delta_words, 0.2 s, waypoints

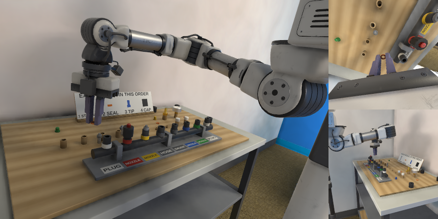R -166 198 498, -1 100 0, 98 1 -21, 14. Base. Camera 312, 4 28 96, 99 -14 0

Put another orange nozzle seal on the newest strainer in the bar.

R right 57 up 19 away 14 ccw 1 tipright 1 close 4 B500500500
